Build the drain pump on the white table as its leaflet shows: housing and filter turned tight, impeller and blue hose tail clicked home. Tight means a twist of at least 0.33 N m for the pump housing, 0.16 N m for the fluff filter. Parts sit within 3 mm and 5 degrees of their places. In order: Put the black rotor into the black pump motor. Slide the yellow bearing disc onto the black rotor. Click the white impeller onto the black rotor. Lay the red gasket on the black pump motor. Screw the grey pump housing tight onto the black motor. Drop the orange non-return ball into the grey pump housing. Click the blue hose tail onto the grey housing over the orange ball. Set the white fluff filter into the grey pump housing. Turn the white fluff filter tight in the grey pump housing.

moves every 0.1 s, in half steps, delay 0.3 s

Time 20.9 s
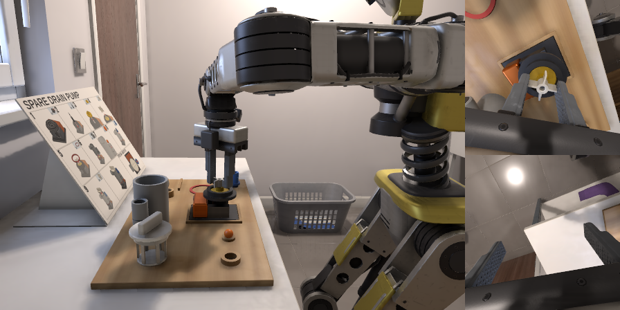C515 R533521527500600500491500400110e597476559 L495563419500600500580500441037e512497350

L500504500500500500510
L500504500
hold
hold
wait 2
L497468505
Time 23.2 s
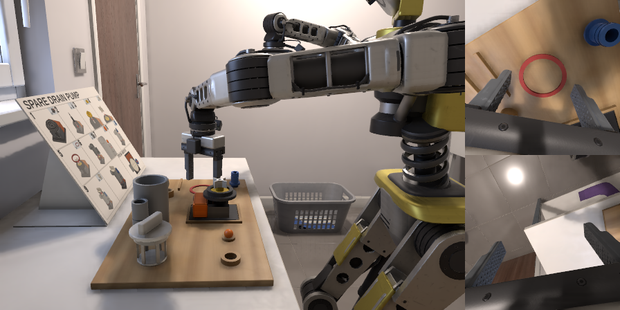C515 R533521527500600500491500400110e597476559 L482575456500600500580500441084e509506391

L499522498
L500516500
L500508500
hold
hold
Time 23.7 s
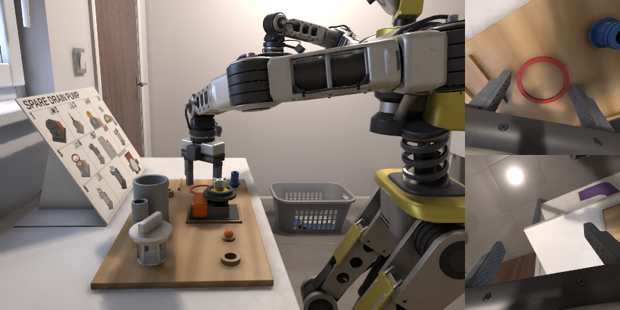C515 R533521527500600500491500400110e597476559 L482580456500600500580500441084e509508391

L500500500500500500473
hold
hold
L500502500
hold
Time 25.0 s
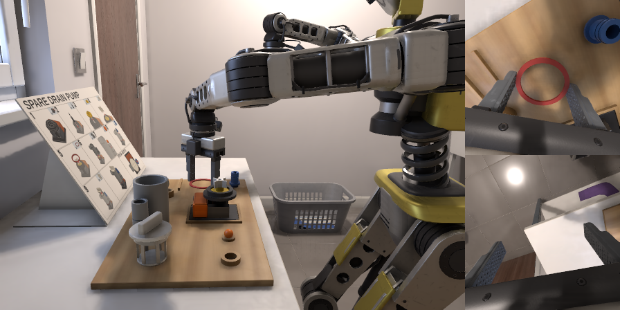C515 R533521527500600500491500400110e597476559 L482574455500600500580500441071e508505389

L537470393
L536484396
L529500416e522494418
L520512442e518498447
L510512470
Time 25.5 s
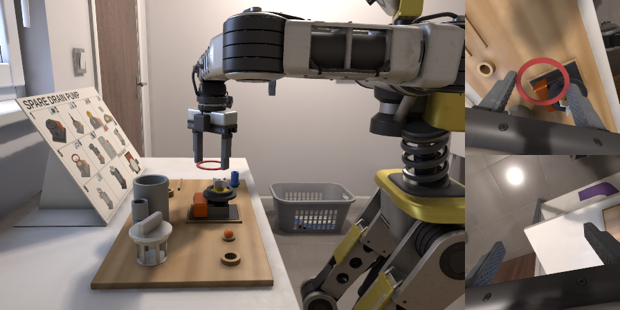C515 R533521527500600500491500400110e597476559 L490557433499600501580501440070e508494363

L503506491
hold
hold
L500506500
L498514501
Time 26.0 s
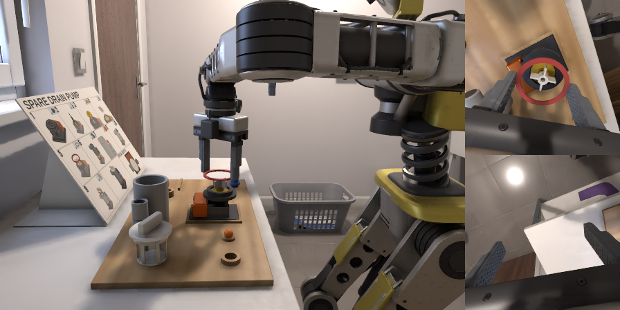C515 R533521527500600500491500400110e597476559 L494557419500600500580500441070e512494349

L498526501
L500534500
L502536499
L500530500
L500518500
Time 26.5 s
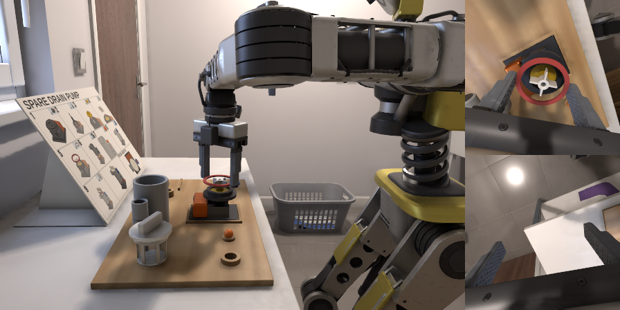C515 R533521527500600500491500400110e597476559 L494562419500600500580500441070e512495350

L500508500500500500511
hold
hold
hold
hold
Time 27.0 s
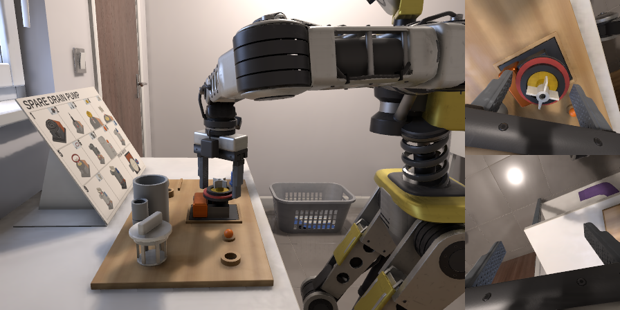C515 R533521527500600500491500400110e597476559 L495567419500600500580500441081e512499350

hold
L493476498500492500500
L484450496500484500500
L463440488500476500500
L440442480500472500507e501470498
L421454473500470500500e498472507
L410468470500468500500
L407480469500468500500
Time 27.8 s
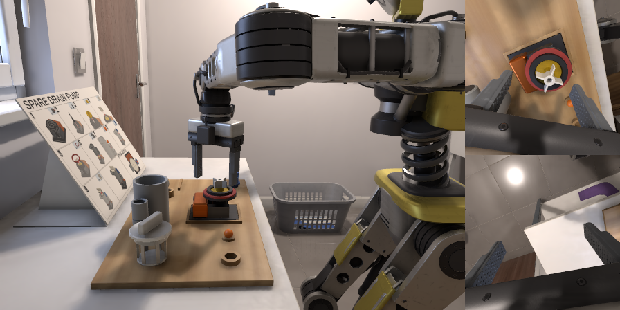C515 R533521527500600500491500400110e597476559 L490559418500600500587500450081e512495349

L412490470500470500500
L429504477498476501500
L449514484499482502500
L474512491
hold
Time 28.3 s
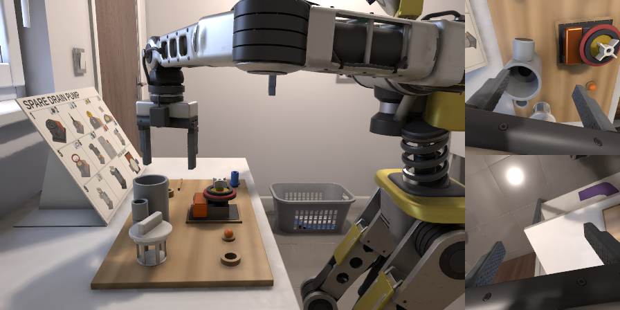C515 R533521527500600500491500400110e597476559 L467550410501600500597499477088e511492353

L500502500500500500500
hold
hold
L500512500500498500500
L500524500
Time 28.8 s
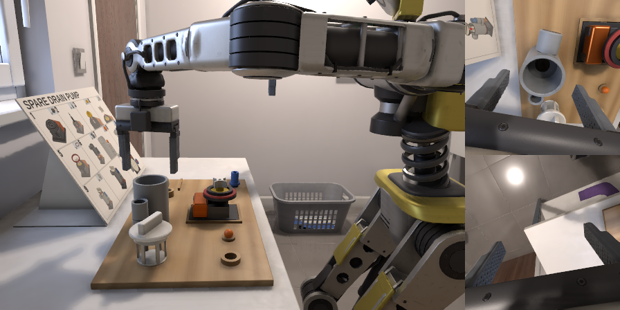C515 R533521527500600500491500400110e597476559 L460552407500600500599500486088e510493356

L500538500
L498546501
L500544500e501514502
L500534500
L500522500
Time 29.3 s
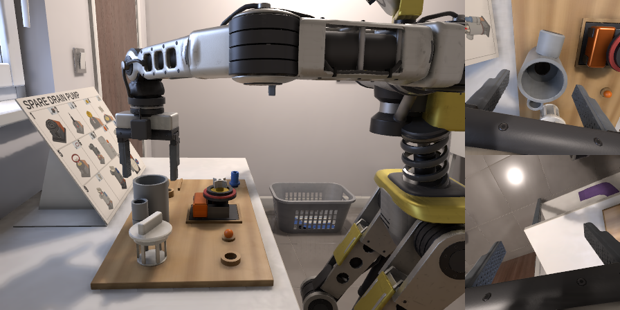C515 R533521527500600500491500400110e597476559 L460557407500600500599500487088e510496356

L500512500
hold
L500500500
L500500500500500500469
hold
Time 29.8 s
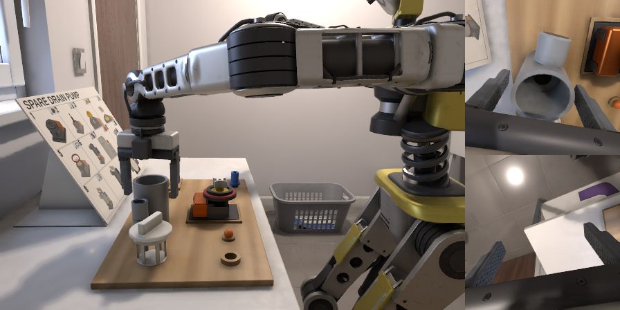C515 R533521527500600500491500400110e597476559 L460565408500600500599500487088e510499357

hold
hold
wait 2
L502472501500518500500
L507444502500538500500
L519426507500552500500
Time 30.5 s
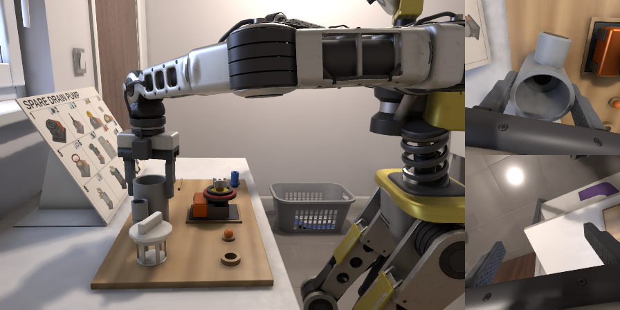C515 R533521527500600500491500400110e597476559 L460565408500600500599500487070e510499357

L533424511500560500500
L549430517500562500500e506462484
L563444521500560500500e509466481
L574462524499560498500
L581476526499562498500
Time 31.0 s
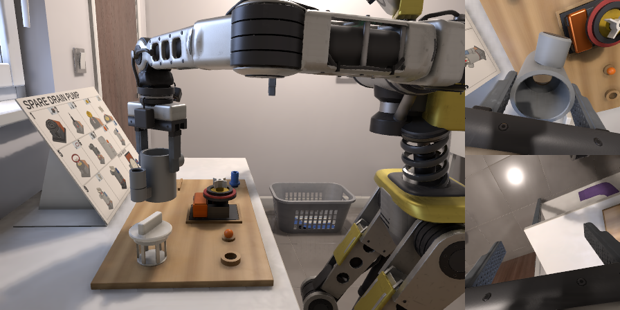C515 R533521527500600500491500400110e597476559 L465549409499600500584500446070e511493354

L581484528499562498500
L579492527500558500500
L565502523500550500500
L548512515499538498500
L526510509499520498500
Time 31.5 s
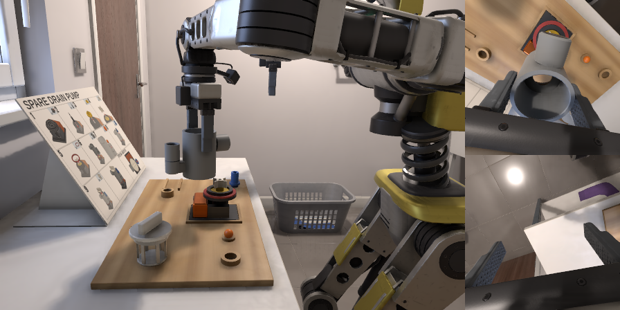C515 R533521527500600500491500400110e597476559 L486541416500600500540500408070e513487350

L507504504
hold
L500500500502500499500
hold
L500500500500500500500
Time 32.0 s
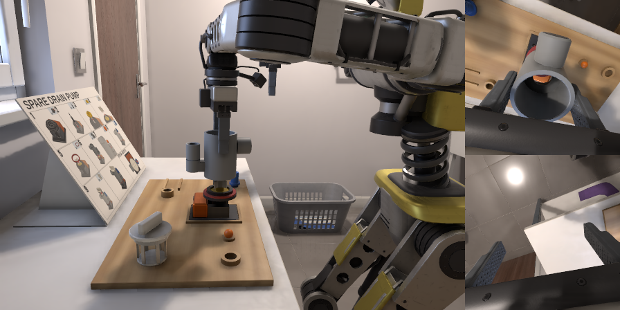C515 R533521527500600500491500400110e597476559 L495543419500600499517500402070e512488350

hold
L500504500
L500510500e500498500
L500518500e500500500
L500526500
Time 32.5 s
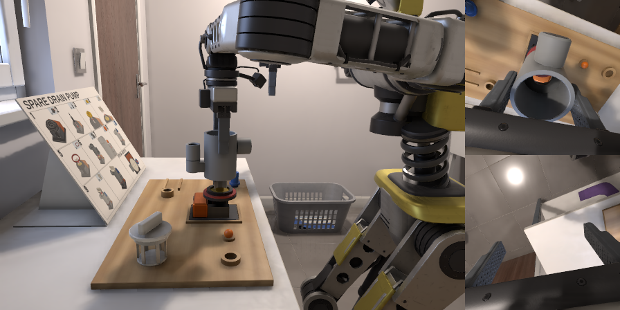C515 R533521527500600500491500400110e597476559 L495543419500600500517500402070e512488349

L500530500
L499528498
L500518500
L500510500
L500506500
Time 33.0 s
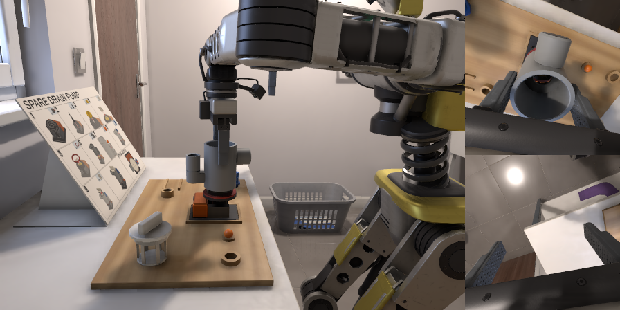C515 R533521527500600500491500400110e597476559 L495549419500600500517500402070e512490349

hold
hold
L500506500500526500500
L500506500500554500500
L500504500500576500500
L500504500500592500500e500500500
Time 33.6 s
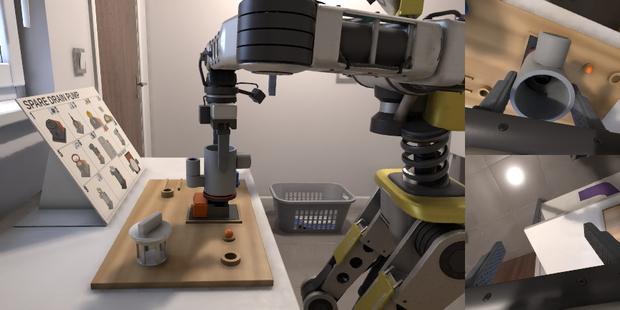C515 R533521527500600500491500400110e597476559 L495551419500600500515500401070e512492349

L500504500500602500500
L500504500500604500500
L500502500500600500500
L500502500500594500500e500500500
L500500500500578500500
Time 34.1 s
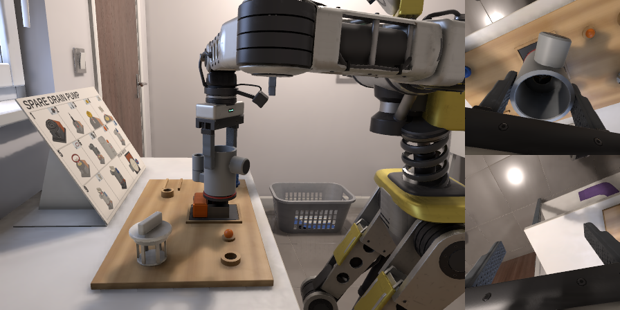C515 R533521527500600500491500400110e597476559 L495551419500600500439500421070e512492349

L500500500500562500500
L500500500500548500500
L500500500500534500500
L500500500500522500500
L500498500500514500500
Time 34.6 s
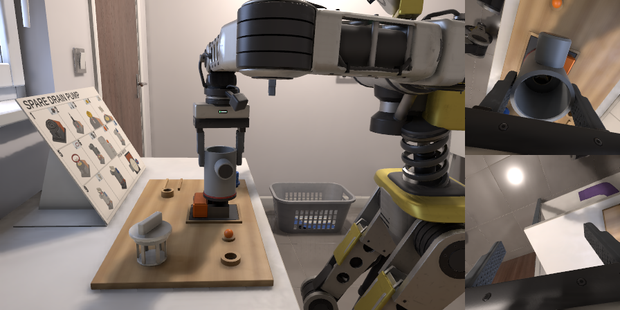C515 R533521527500600500491500400110e596476559 L495552419500600500401500484070e512493349

L500498500500512500500
hold
hold
L500500500500508500516
hold
hold
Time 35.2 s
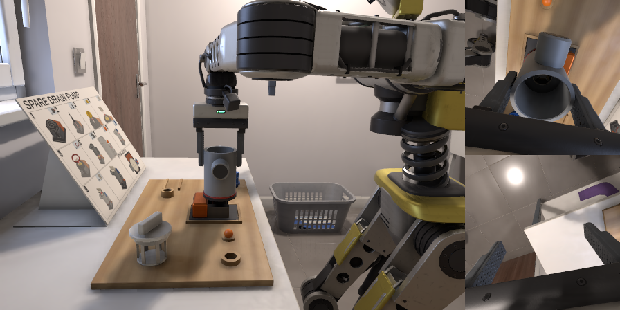C515 R533521527500600500491500400110e596476559 L495552419500600500400500496070e512493349

hold
hold
hold
L501474498502498499500
L502444493504494499500e507470488
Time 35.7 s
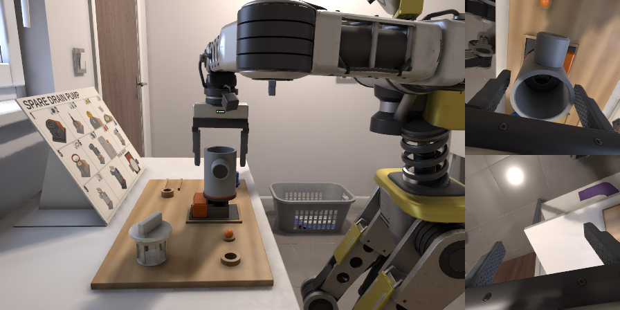C515 R533521527500600500491500400110e596476559 L495552419500600500400500499086e512493349

L504424480504492501500e515460473
L507420460506490500500e525464457
L514444433506488500500
L518478411506488500460
L518524413506488500460
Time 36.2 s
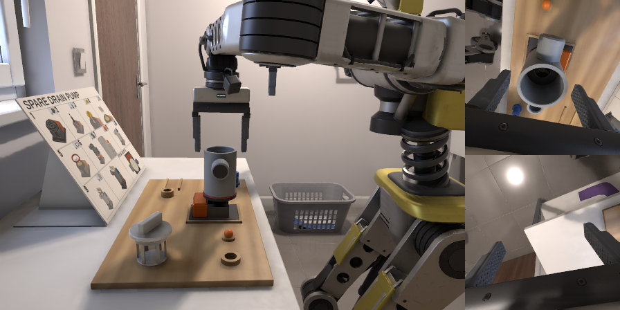C515 R533521527500600500491500400110e596476559 L495541417500600502400500496086e514488346

L514562429506488500460
L509588452506488500478
L505602469506490500500
L504604484506492500500e520534482
L500598494504492501500
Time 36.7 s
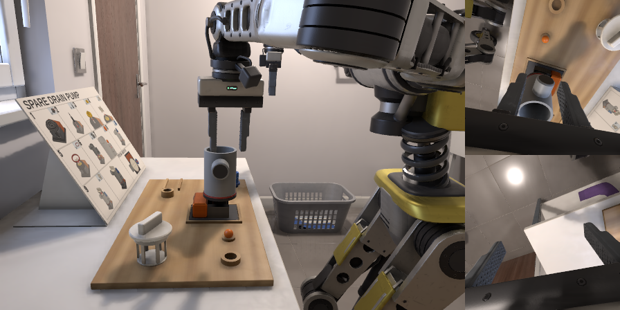C515 R533521527500600500491500400110e597476559 L499540396498600509401500484043e528490325

L499580498
L500562500
L500534500
hold
hold
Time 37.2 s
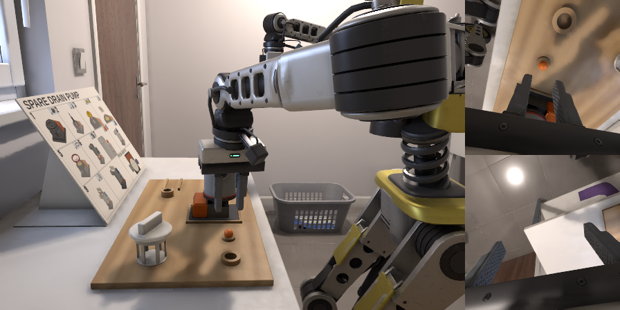C515 R533521527500600500491500400110e597476559 L500567392497599513403500477030e533501321

hold
hold
L500512500
L501524502
L501530502
L500530500
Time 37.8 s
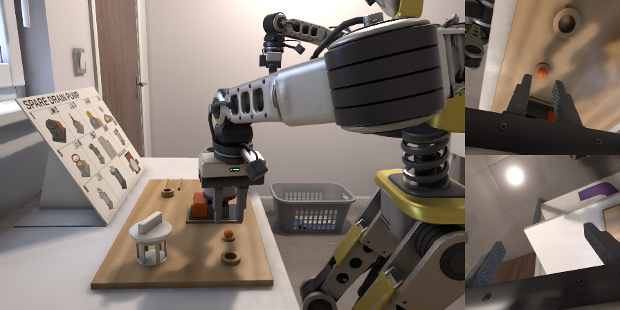C515 R533521527500600500491500400110e597476559 L500571392497599513403500477030e532502321

L499524498
L502512499
L500504500
hold
L500500500
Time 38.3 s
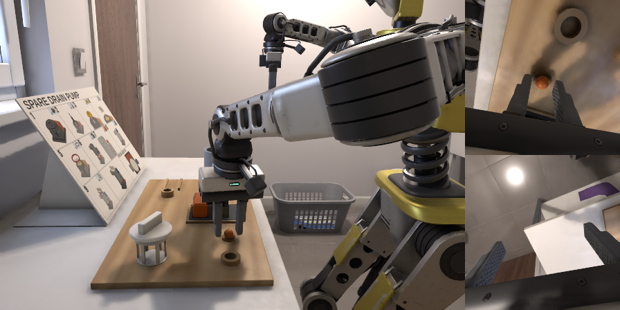C515 R533521527500600500491500400110e597476559 L500578392497599513403500477030e532505322

L501500502500500500470
L500500500
hold
hold
hold
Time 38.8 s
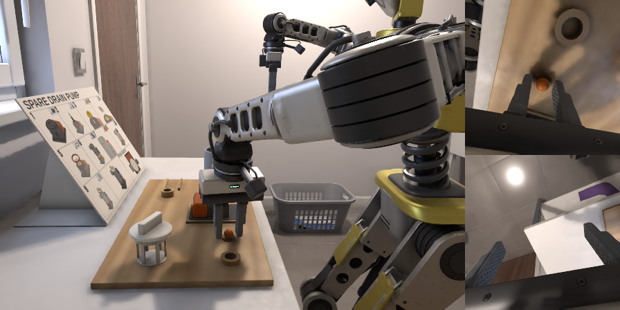C515 R533521527500600500491500400110e597476559 L500579392497599513403500477017e532506322

hold
L500472500
L500442500
L501416502
L499402504e501458496
L499394511498496499500
L496394522496494499500
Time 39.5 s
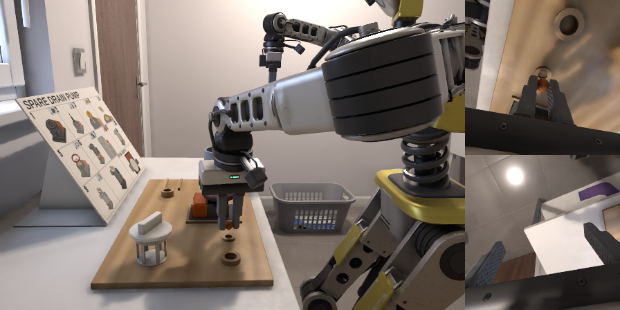C515 R533521527500600500491500400110e597476559 L500572392497599513403500477016e532503321

L495402539493494498500
L492412557493492498500
L487432577493490498500e442456573
L485452592493490498500
L484474603493492498500
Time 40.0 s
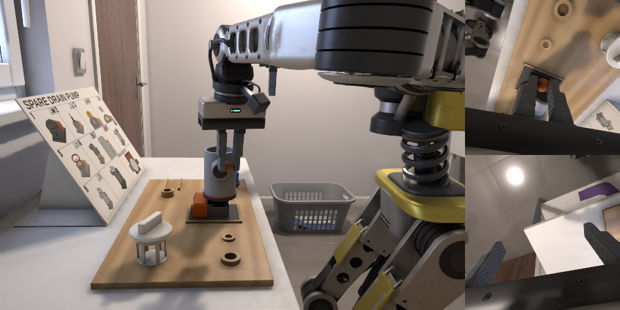C515 R533521527500600500491500400110e597476559 L499544397497599510404500473016e528492325

L483496605495492497500
L484524594495492497500
L487548577496492499500
L493556546496494499500e486516550
L497550518498496501500
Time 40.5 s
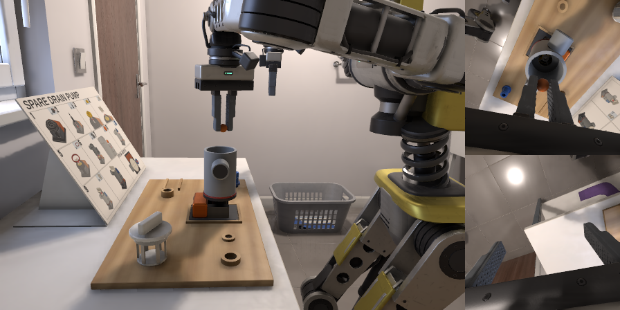C515 R533521527500600500491500400110e597476559 L495533422499600503406500465016e513484351

L499530502
L500512500
hold
hold
L500504500
